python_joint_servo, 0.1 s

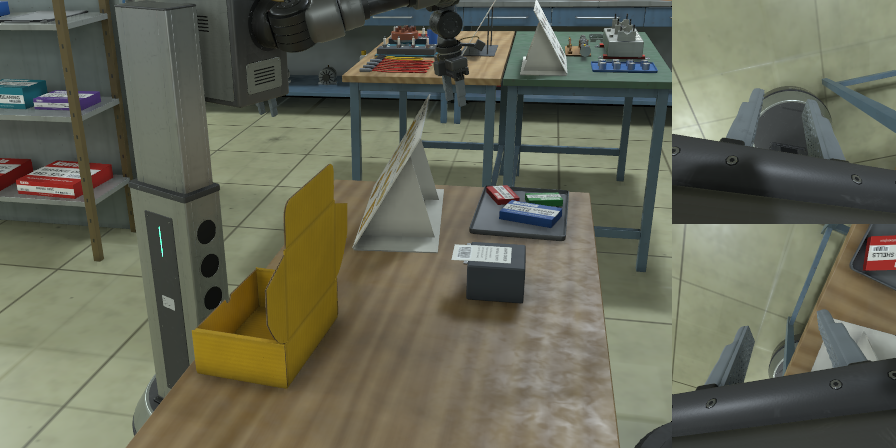R joints 110 45 -120 97 -72 3 -7, 566 -393 226, 14 -9 -99, -54 -84 0, 65. L joints 101 20 -119 135 -69 -21 21, 407 170 151, 21 0 -98, 0 -100 0, 40. Torso joints 795. Base. Camera -1290 -1483 726, 72 59 -37, 63 -78 -3
right.servo_j([1.926, 0.782, -2.088, 1.690, -1.257, 0.052, -0.123])
right.gripper.move(0.065)
left.servo_j([1.759, 0.344, -2.069, 2.348, -1.213, -0.364, 0.374])
left.gripper.move(0.040)
torso.move(0.795)
base.move(0.000, 0.000, 0.000)

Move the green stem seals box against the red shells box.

right.servo_j([1.938, 0.858, -2.133, 1.600, -1.250, 0.055, -0.214])
left.servo_j([1.760, 0.343, -2.068, 2.348, -1.213, -0.362, 0.375])
